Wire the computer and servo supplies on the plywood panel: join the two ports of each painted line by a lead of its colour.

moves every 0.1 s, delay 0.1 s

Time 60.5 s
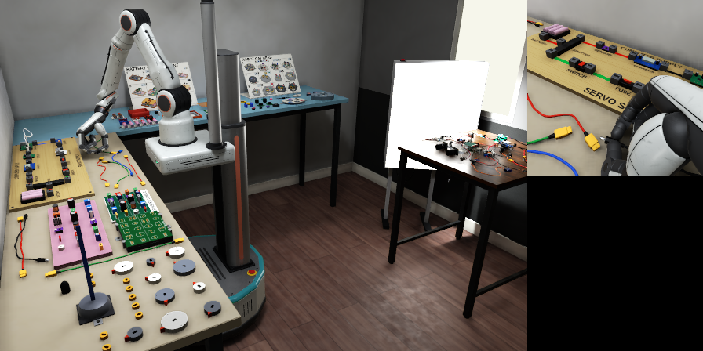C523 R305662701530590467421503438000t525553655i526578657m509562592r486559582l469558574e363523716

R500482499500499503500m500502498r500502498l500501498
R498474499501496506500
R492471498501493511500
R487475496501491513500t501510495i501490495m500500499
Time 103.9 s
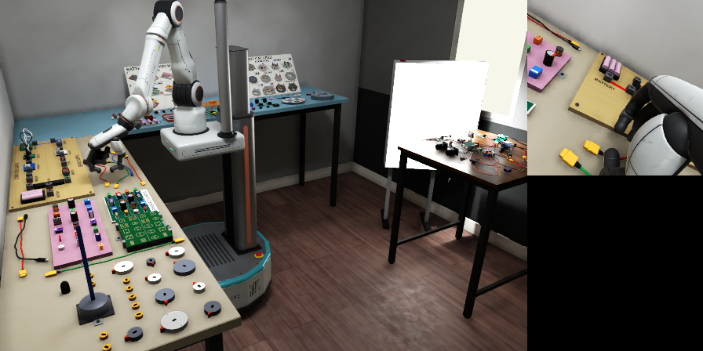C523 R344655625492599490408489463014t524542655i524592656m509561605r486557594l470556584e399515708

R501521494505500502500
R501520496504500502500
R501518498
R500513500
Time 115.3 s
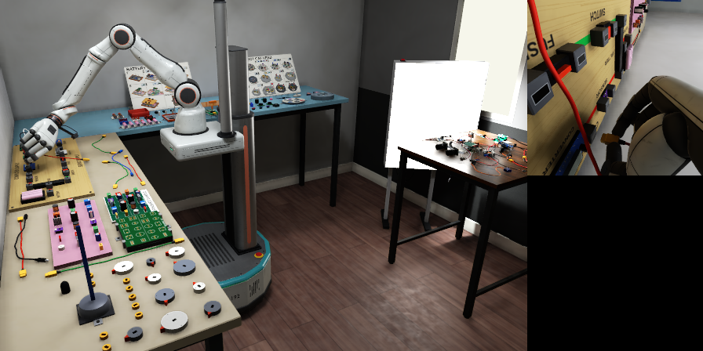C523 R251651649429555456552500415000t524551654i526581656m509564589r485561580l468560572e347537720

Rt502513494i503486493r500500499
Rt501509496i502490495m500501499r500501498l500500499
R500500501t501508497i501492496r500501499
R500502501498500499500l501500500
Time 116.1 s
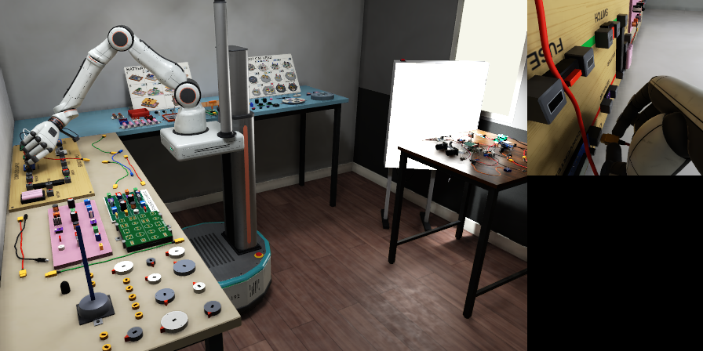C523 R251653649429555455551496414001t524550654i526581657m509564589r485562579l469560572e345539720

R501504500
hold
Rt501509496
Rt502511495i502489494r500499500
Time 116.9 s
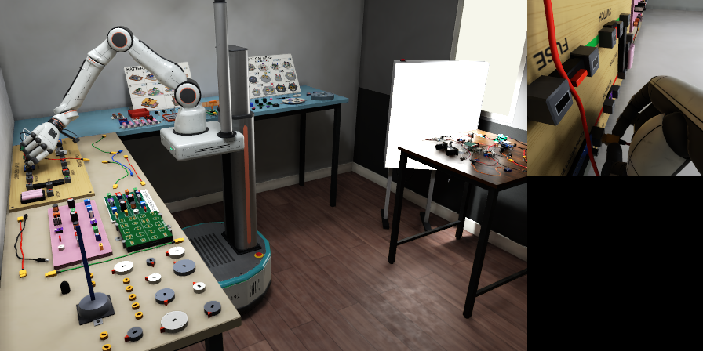C523 R251654649429555455551496414001t523551654i526581656m509564589r486561579l469559572e345540720

R502503501
R501504501
hold
hold
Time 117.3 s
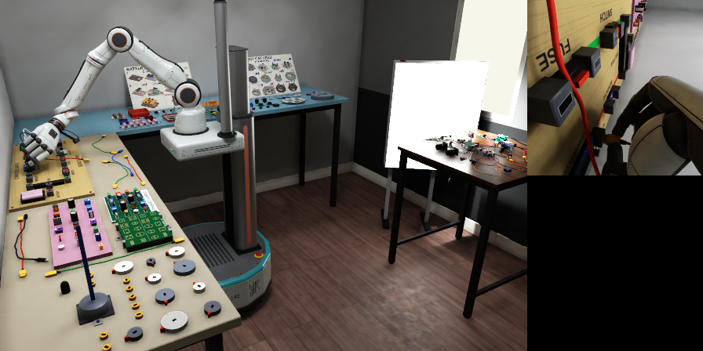C523 R251655649429555455551496414000t523551654i526581656m509564589r486561579l469559572e344540720

R501504502
R501506502
R501507502
R501508502
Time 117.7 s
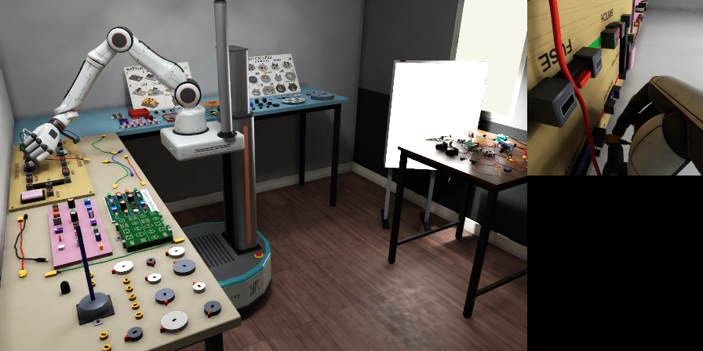C523 R251655649429555455551496414000t521552653i526582656m509564589r486561579l469559572e344540720

hold
hold
hold
hold
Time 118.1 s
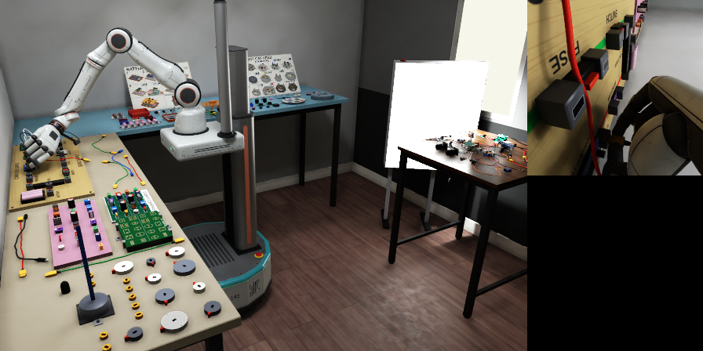C523 R251657650429555455551496414000t523551654i526581657m509564589r486561579l469559572e343541720

R499502501
R499504501
R501504502
R502504503
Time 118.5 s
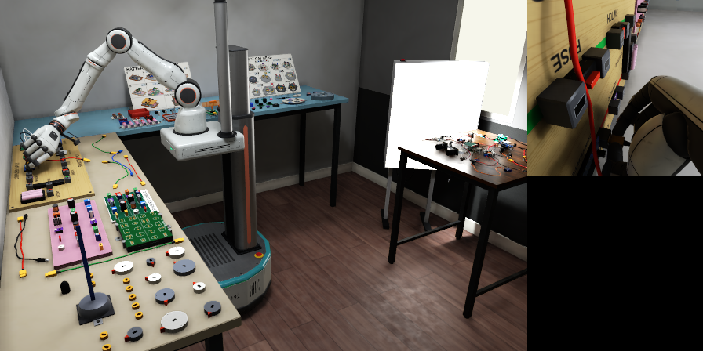C523 R251657650429555455551496414000t523551654i526582657m509564589r486561579l469559572e343541720

R501504502
R499505501
R501505502
R502505503
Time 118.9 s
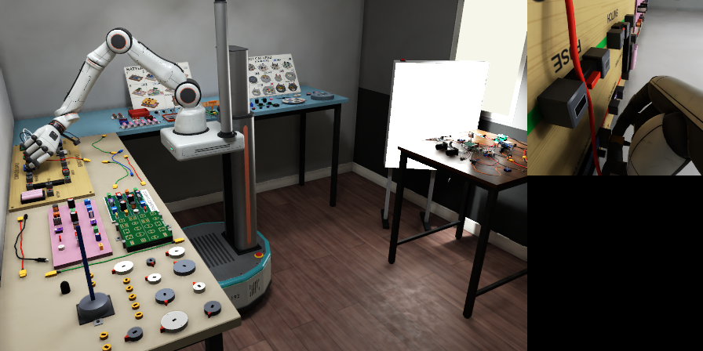C523 R251657650429555455551496414000t523551654i526582657m509564589r486561579l469559572e343541720

R501505502
R499506501
R501506501
R503506503
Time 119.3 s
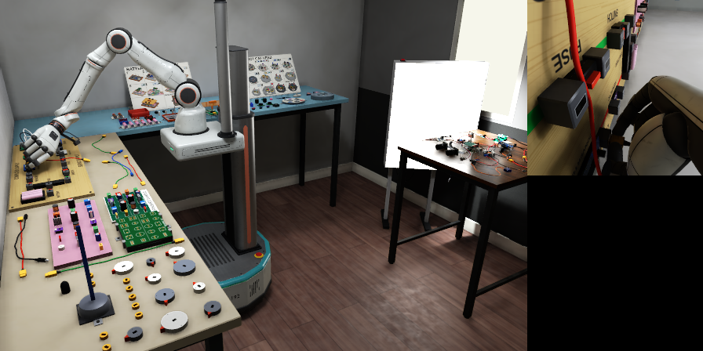C523 R251657650429554455551496414000t523551654i526582656m509564589r486561579l469559572e343541720

R502506502
R501506502
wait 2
R500505501
hold
R501505502
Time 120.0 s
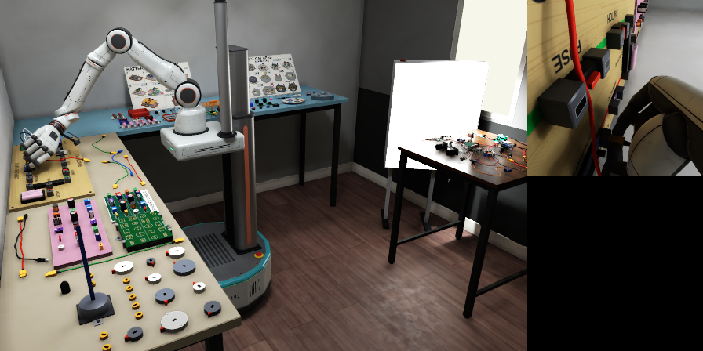C523 R251657650429555455551496414000t523552654i526582657m509564589r486561579l469559572e343541720

R502505503
R501505502
R500505501
R501505501
R502505502
R501506502
R500506501
R501506502
R503506503
R502506502
R501506502
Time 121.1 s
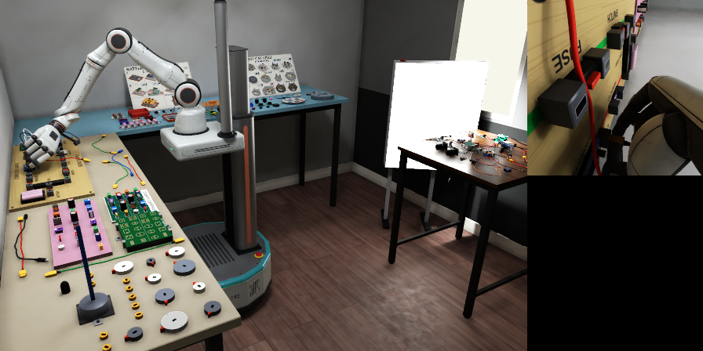C523 R251657650429554455551496414000t523552654i526582657m509564589r486561579l469559572e343541720

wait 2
R500506501
hold
R501506502
R503506503
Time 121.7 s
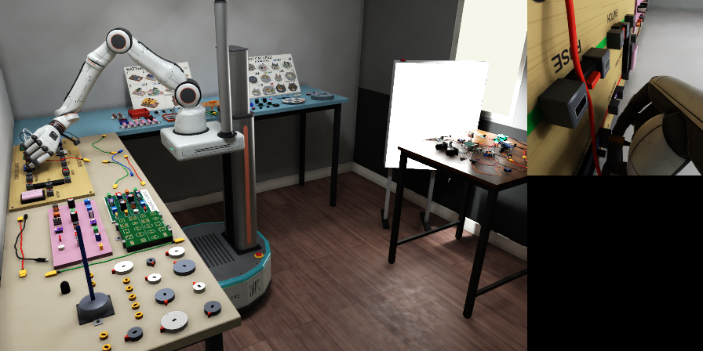C523 R251657650429554455551496414000t523552654i526582657m509564589r486561579l469559572e343541720

R501506502
R500506501
R501507502
R503507503
R501507502
R500507501
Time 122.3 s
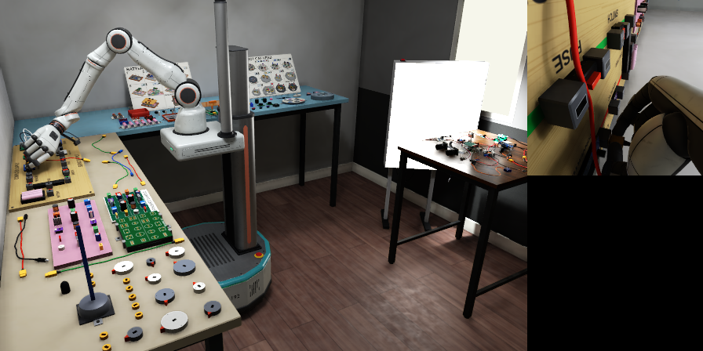C523 R251657650429554455551496414000t523552654i526582656m509564589r486561579l469559572e343541720

R501507502
R503507503
R502507502
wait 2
R500507501
hold
R502507502
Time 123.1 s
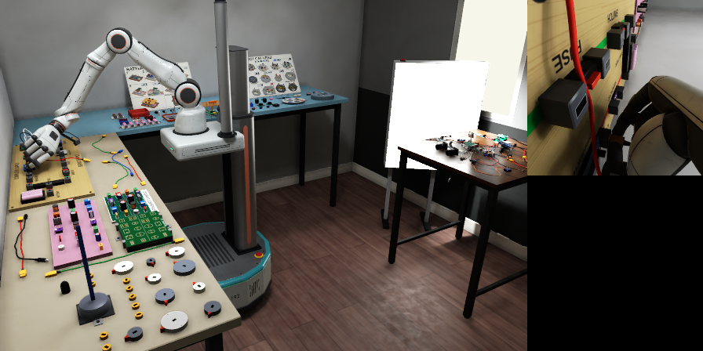C523 R251657650429555455551496414000t523552654i526582656m509564589r486561579l469559572e343541720

R503507503
R502507502
R500508501
R502508502
R503508503
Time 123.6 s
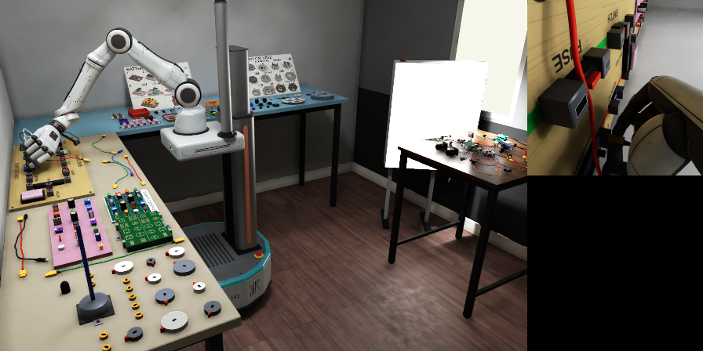C523 R251657650429554455551496414000t523552654i526582656m509564589r486561579l469559572e343541720

R502508502
R500508501
R502509502
R503509503
hold
R502509502
hold
